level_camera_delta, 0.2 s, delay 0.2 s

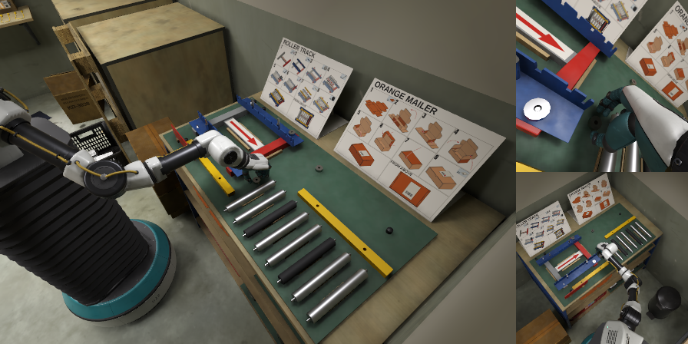R -53 717 651, 0 100 1, 83 0 56, 35, tips 15 22 124, 24 72 125, 6 72 125, -10 40 66, -21 39 59. Base. Camera 757, -5 73 68, 100 6 0

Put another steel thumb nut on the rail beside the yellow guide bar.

R500514500500500500490t500506500i500496500m500493500r500500500l500500500 B500500500
